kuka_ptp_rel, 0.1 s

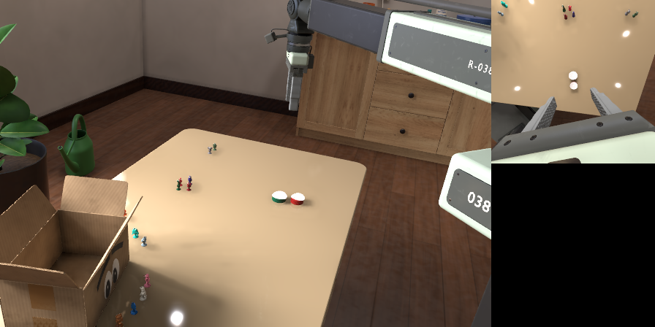R joints 93 272 0 -90 -69, 8 -788 325, 0 1 -100, -40 -92 -1, 76. Torso joints 531. Camera 677 272 710, -41 -81 -43, -90 42 7

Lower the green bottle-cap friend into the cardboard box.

SET_torso({t1 -10.2})
